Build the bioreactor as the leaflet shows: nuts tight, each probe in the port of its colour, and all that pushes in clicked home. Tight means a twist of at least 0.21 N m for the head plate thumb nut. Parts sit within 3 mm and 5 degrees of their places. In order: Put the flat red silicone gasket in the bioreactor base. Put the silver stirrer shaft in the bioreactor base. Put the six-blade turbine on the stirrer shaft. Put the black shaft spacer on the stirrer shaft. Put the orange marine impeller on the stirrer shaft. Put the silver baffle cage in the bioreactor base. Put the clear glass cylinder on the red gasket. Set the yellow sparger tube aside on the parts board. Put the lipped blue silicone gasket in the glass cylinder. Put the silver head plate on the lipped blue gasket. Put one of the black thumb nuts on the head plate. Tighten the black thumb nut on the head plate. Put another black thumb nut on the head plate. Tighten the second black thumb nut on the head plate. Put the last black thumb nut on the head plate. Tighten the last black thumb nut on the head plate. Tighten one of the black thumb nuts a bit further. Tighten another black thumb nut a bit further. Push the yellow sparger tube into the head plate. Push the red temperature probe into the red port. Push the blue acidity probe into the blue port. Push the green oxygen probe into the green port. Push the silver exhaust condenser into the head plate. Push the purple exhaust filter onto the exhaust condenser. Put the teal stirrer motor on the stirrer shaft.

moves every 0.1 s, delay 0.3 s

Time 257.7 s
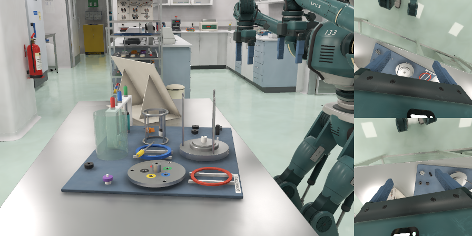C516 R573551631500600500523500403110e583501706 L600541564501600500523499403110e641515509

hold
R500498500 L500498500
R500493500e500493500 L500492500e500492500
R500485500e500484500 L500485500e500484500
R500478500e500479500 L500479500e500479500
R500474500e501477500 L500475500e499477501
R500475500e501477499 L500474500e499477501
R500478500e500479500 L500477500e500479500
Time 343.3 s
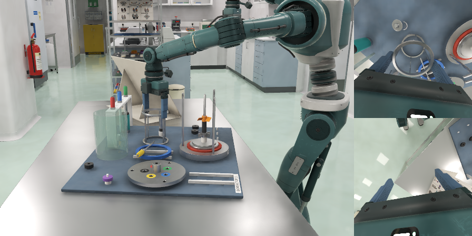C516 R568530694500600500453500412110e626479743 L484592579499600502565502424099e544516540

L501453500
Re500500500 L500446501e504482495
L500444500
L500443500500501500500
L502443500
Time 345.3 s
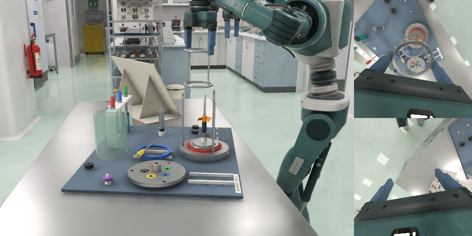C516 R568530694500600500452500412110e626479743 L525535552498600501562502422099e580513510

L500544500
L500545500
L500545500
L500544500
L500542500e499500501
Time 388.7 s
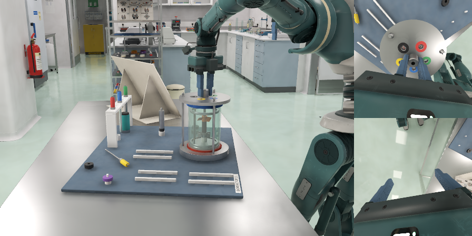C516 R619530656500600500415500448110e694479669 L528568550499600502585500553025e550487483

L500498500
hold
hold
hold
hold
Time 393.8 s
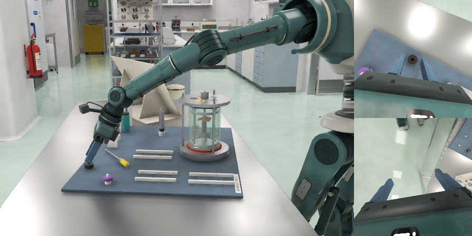C516 R619530656500600500415500448110e694479669 L434609517450586492483499598042e527526512

L499514500
L500508500
hold
hold
L500500500500500500460
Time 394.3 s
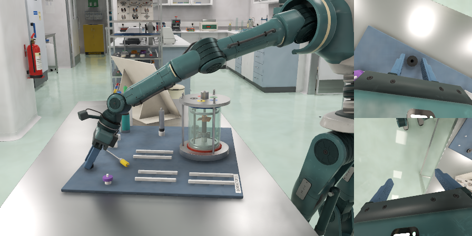C516 R619530656500600500415500448110e694479669 L433615517450586493482498598042e527533518

L500500500500500500460
L500500500500500500463
hold
L500499500
L500492500500499500500
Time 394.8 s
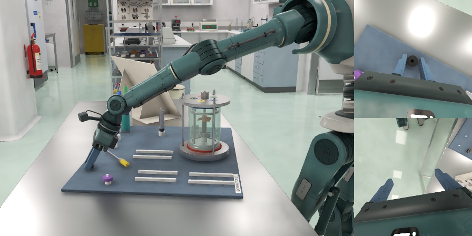C516 R619530656500600500415500448110e694479669 L433615517450586493482498598027e527533518

L501482500500498500500
L504471501500495500500
L510463503500492499500
L521461508500489499500
L532464513500487500500
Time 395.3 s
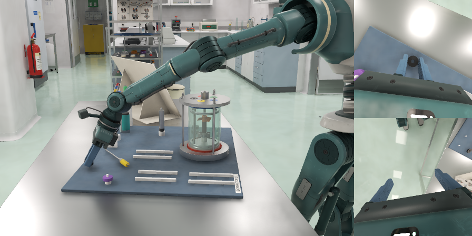C516 R619530656500600500415500448110e694479669 L434610517450586492480498598027e526525513

L538467517500487500500
L541470518501488500500
L542473519501488500500
L543475520500488499500e510489485
L543475520500488499500
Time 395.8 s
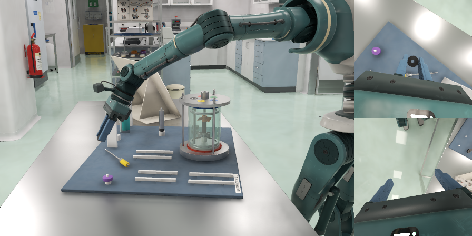C516 R619530656500600500415500448110e694479669 L448591524453587482461498592027e532509498

L543475520500488499500
L543475520500488499500
L543475520500488499500
L544475520500488499500
L544475520500488498500
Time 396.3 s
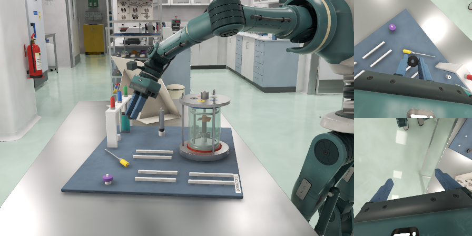C516 R619530656500600500415500448110e694479669 L472577534458587473442498581027e536503492

L544475521500488498500
L543476521500488499500
L540481519499489499500
L535487516499491498500
L524499511500494498500
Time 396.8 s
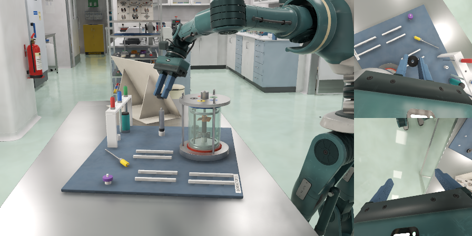C516 R619530656500600500415500448110e694479669 L495564544466587465426498567027e535504493

L512509507500497499500
L505509503
hold
hold
L500500500
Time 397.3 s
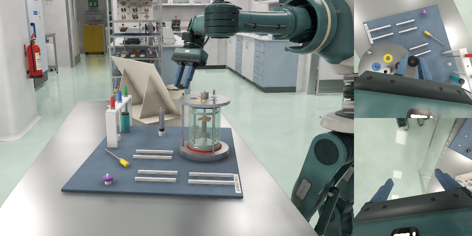C516 R619530656500600500415500448110e694479669 L508562550471587460418499558027e532507498

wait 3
L500501500
L501503501
L501504501
L501505501
L500505500
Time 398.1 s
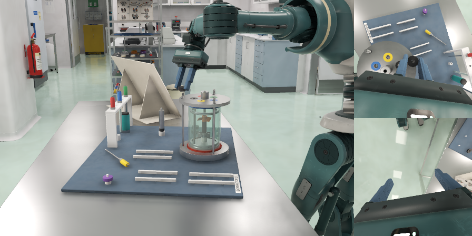C516 R619530656500600500415500448110e694479669 L508562550471587461418499558027e532507498

L500506500
L500506500
L500506500
L500505500
L500505500
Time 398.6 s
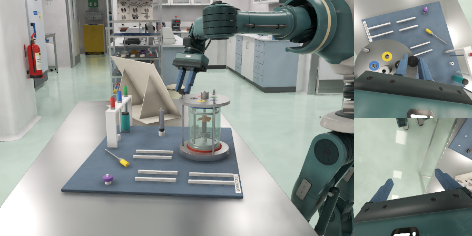C516 R619530656500600500415500448110e694479669 L508565550471587461418499558027e532508498

L499504500
hold
L499500500
hold
hold
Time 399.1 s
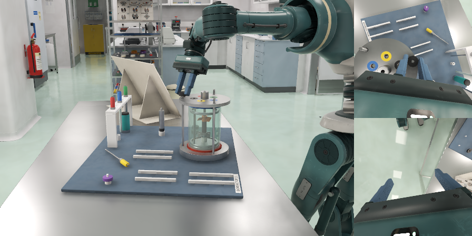C516 R620530656500600500415500448110e694479669 L508567550471587461418499558027e532508499

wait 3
L499500500500500500514
L499500500500499500510
hold
hold
L500500500501500499500
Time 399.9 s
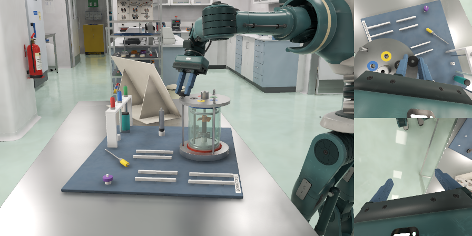C516 R619530656500600500415500448110e694479669 L508567550471587461418499558032e532508499

L500501500503501498500
L500501500504501497500
L501501500506500496500
L501501501507500495500
L500501500507500495500
